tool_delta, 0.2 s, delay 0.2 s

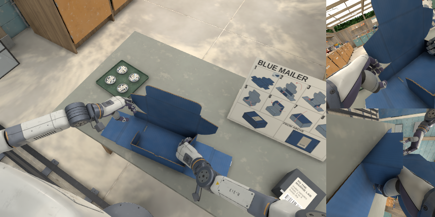R 104 853 319, 29 68 67, -92 -1 40, 0, tips 13 43 122, 16 55 125, 4 53 126, -12 51 121, -28 51 109. L -147 783 442, 44 90 5, -61 34 -72, 30, tips 15 -25 124, 21 -69 125, 4 -70 125, -13 -70 122, -28 -72 109. Base. Camera 1656, -1 86 52, 100 1 0

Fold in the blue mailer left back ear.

R506496508500499500501t506526487i503483493m500491496r500497499l500500500 L452493515514482486501t500500500i500500500m500500500r500500500l500500500 B500500500
